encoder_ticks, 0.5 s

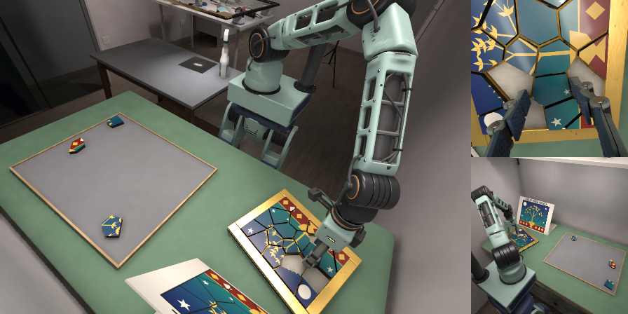R joints -65 56 -25 86 30 44 125, 402 423 50, 0 1 -100, -99 11 0, 61. Torso joints 405. Base. Camera 754 327 628, -62 -33 -71, -56 82 11
1309,2680,1768,3031,2387,2553,3467,61,405,0,0,2048

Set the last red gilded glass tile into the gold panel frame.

1397,2586,1801,3166,2338,2497,3237,50,405,0,0,2048
